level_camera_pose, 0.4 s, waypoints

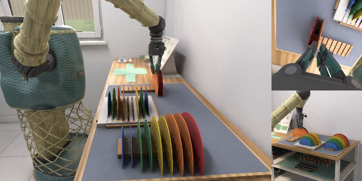R 105 234 870, 0 100 0, -100 0 -6, 13. Camera 364, 0 38 93, 100 1 0
R526558468500600500400500494013

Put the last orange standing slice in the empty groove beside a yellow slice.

R526559467500600500400500494000
